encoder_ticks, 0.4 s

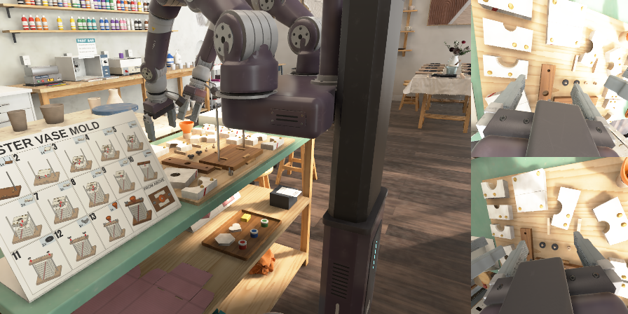R joints 11 50 21 75 42 33 -54, 561 -205 1012, 20 33 -92, 17 -94 -30, 94. L joints -21 49 19 80 30 18 -9, 530 -28 1008, 20 -24 -95, -5 -97 24, 94. Torso joints 880. Base. Camera -293 803 1307, 50 -80 -34, -85 -52 -3
2174,2616,2287,2903,2521,2422,1430,94,1811,2608,2267,2954,2394,2253,1948,94,880,0,0,2048

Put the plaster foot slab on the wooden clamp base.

2173,2613,2284,2905,2517,2424,1435,94,1812,2604,2266,2956,2390,2256,1951,94,854,0,0,2048
